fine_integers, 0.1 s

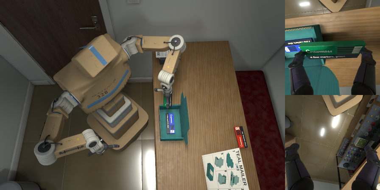R 325 -294 160, 0 1 -100, 50 87 1, 126, tips 0 -94 133, 0 92 134. L 371 268 109, 7 7 -100, -64 77 1, 126, tips 0 81 142, 0 -81 142. Base. Camera 660 -249 1501, -29 27 -92, 73 68 -3
32544,-29372,16023,-8051,-30333,-127,12610,0,-9359,13325,0,9228,13433,37087,26787,10907,-10451,28710,652,12610,0,8094,14182,0,-8051,14221,0,0,0

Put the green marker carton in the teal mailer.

32517,-29424,16007,-8046,-30328,-159,12610,0,-9398,13321,0,9315,13362,41645,21840,11205,-10640,27832,975,12610,0,6645,14728,0,-5749,14981,0,-2,-5
